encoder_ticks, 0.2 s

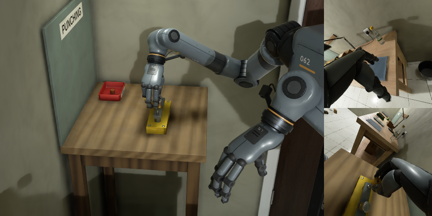R joints -13 41 37 118 80 -98 -46, 389 -468 107, 1 0 -100, 68 73 1, 19, tips 17 30 123, 25 65 124, 6 65 124, -14 43 56. L joints 41 62 -29 142 51 -101 69, 483 146 255, 0 0 -100, -100 0 0, 96, tips 17 13 122, 29 -106 123, 6 -107 125, -18 -107 121. Torso joints 676. Base. Camera 931 685 822, -38 -78 -50, -90 44 0
1900,2513,2466,3386,2961,934,1522,19,17,30,123,25,65,124,6,65,124,-14,43,56,2519,2754,1713,3666,2634,904,2834,96,17,13,122,29,-106,123,6,-107,125,-18,-107,121,676,0,0,2048

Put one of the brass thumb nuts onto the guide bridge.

1880,2504,2480,3391,2966,930,1508,4,20,53,115,24,52,120,6,53,119,-13,42,57,2519,2754,1713,3666,2633,904,2834,96,17,13,122,29,-106,123,6,-107,125,-18,-107,121,676,0,0,2048
